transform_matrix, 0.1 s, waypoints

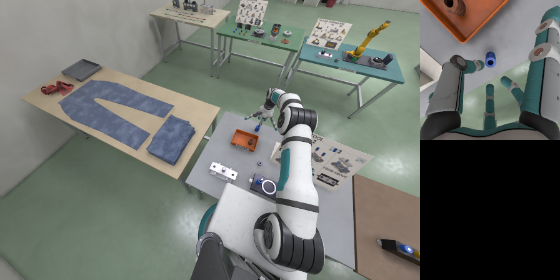R 754 149 970, 0 0 -100, 100 -1 0, 46, tips 0 -31 146, 110 -36 132, 18 25 146, -18 25 147, -113 -37 129. Base. Camera 6 217 1790, 46 22 -86, 42 -91 0
matrix: 0.011 1.000 -0.003 0.754 1.000 -0.011 -0.003 0.149 -0.003 -0.003 -1.000 0.970; gripper: 0.046; thumb: 0.000 -0.031 0.146; index: 0.110 -0.036 0.132; middle: 0.018 0.025 0.146; ring: -0.018 0.025 0.147; little: -0.113 -0.037 0.129
base: 0.000 0.000 0.000

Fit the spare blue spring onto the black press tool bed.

matrix: 0.011 1.000 -0.001 0.754 1.000 -0.011 -0.003 0.149 -0.003 -0.001 -1.000 0.932; index: 0.113 -0.037 0.128
